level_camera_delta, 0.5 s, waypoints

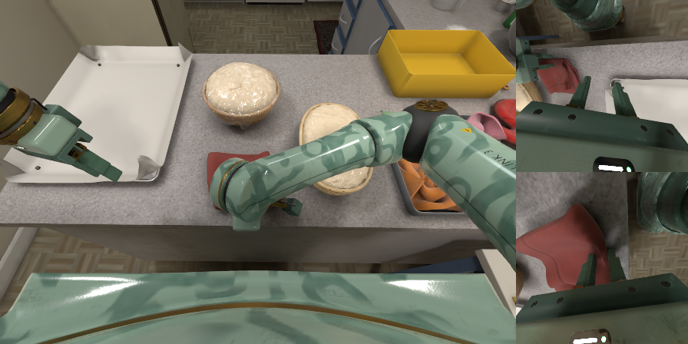R -24 478 184, -2 97 25, 3 25 -97, 22. L -269 328 190, 26 97 0, -92 25 32, 40. Base. Head 0 60. Camera 499, 0 87 50, 100 0 0

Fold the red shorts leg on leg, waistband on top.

R500500508503500500484 L500500500500500500500 B499500500
